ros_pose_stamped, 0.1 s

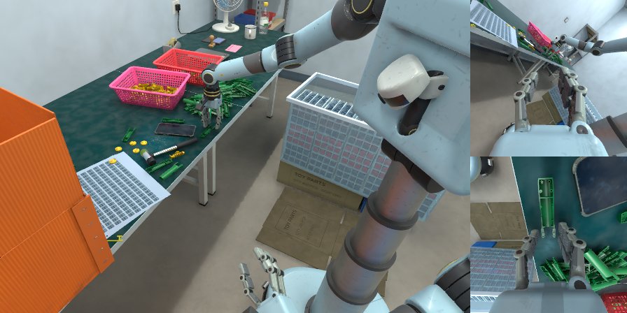R 280 -701 17, 0 0 -100, 70 -71 0, 38. L 397 28 158, 1 -100 0, -75 -1 67, 40. Camera 576 346 744, -28 -72 -64, -94 33 5
right_pose: {position: {x: 0.2799, y: -0.7011, z: 0.0168}, orientation: {x: 0.925, y: 0.381, z: 0.001, w: 0.001}}
right_gripper: {position: 0.0377}
left_pose: {position: {x: 0.3967, y: 0.0278, z: 0.1581}, orientation: {x: 0.647, y: -0.286, z: 0.291, w: 0.644}}
left_gripper: {position: 0.0400}

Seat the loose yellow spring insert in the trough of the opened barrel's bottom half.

right_pose: {position: {x: 0.2801, y: -0.7013, z: 0.0264}, orientation: {x: 0.925, y: 0.380, z: 0.001, w: 0.002}}
left_pose: {position: {x: 0.3966, y: 0.0279, z: 0.1581}, orientation: {x: 0.647, y: -0.286, z: 0.291, w: 0.644}}
